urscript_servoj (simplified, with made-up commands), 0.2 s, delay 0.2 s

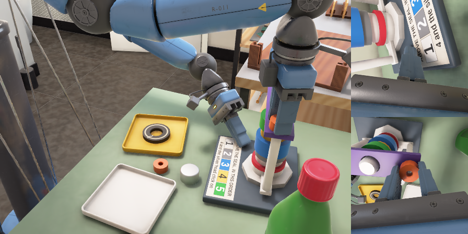R joints -4 47 56 0 -102 167, 682 -168 1057, 0 0 -100, 29 -96 0, 33. L joints -14 14 58 53 -30 24, 617 -17 876, 61 -58 -55, -40 38 -84, 0. Torso joints 806. Base. Camera 644 -693 1418, -23 78 -58, 96 28 -1
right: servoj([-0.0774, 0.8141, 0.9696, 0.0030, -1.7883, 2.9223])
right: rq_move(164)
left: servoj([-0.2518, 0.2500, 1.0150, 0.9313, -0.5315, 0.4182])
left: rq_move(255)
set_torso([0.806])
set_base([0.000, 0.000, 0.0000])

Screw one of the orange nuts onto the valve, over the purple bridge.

right: servoj([-0.0772, 0.8237, 0.9476, 0.0032, -1.7757, 2.9311])
right: rq_move(124)
left: servoj([-0.2535, 0.2633, 0.9791, 0.9270, -0.5244, 0.4153])
set_base([0.000, 0.000, 0.0001])
